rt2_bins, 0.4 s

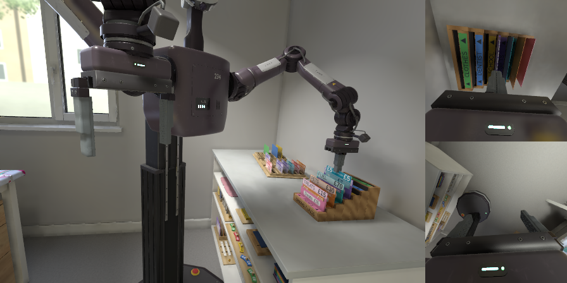R 319 -383 1134, 0 0 -100, 0 -100 0, 110. L 484 402 952, -1 1 -100, -67 -74 0, 0. Base. Camera 606 -542 1198, -62 76 -19, 77 64 4

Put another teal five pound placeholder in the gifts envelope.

0 128 128 128 128 128 128 0 128 128 126 129 128 128 209 128 128 128
